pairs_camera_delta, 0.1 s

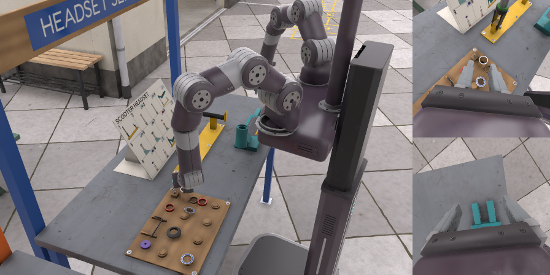R 314 -235 1947, 17 52 84, 93 19 -31, 94. L -80 152 1318, -17 17 97, 98 -11 18, 36. Base. Camera 1008, -1 -83 -55

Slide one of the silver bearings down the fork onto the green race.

R: position x=+0 y=+0 z=+0 | L: position x=+6 y=+14 z=+9 rotation rx=-8.0 ry=+10.6 rz=+10.4 grip=+7 | base forward=+0 left=+0 turn_left=+0.0
